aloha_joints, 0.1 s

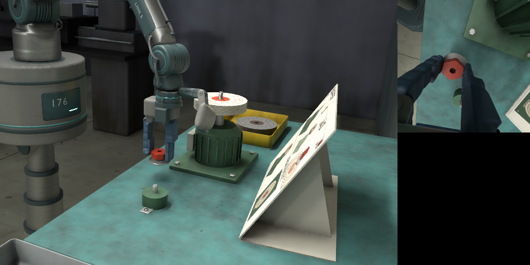R joints 2 56 87 0 36 71, 654 -25 71, 1 0 -100, 95 30 1, 43. Torso joints 338. Camera 1328 -778 489, -57 75 -33, 78 62 5
[0.040, 0.980, 1.515, -0.004, 0.629, 1.233, 0.48, 0.338]

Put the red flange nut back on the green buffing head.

[0.031, 0.871, 1.536, -0.008, 0.722, 1.138, 0.37, 0.338]
